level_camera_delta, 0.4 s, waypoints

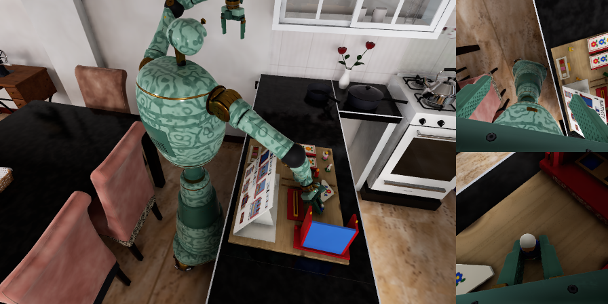R 444 1029 703, 49 76 -43, -66 -1 -75, 21. L 24 417 1342, 3 100 3, 75 0 -66, 110. Base. Camera 1071, 0 68 74, 100 1 0

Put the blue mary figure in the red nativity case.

R500477500501501501490 L499500500 B500500500
